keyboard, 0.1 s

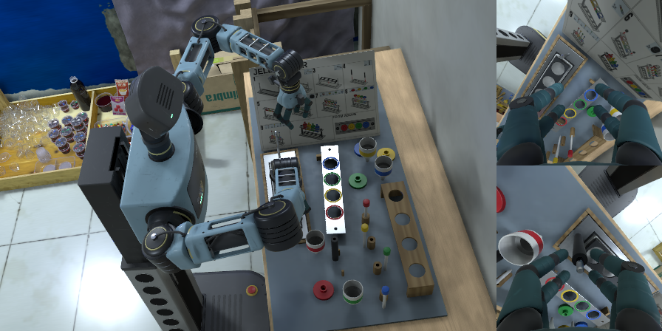R -76 1476 955, -2 100 3, -76 -3 65, 29, tips 18 -23 131, 19 23 131, -19 22 131, -19 -22 131. L -47 1367 1236, 0 100 0, 74 0 67, 43, tips 18 30 132, 19 -30 131, -19 -30 131, -19 30 131. Base. Camera 1601, -11 79 61, 99 14 0

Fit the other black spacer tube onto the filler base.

R> a6 r17 s2 L> d7 f3 s24 q2 x10 thumb 0 -1 0
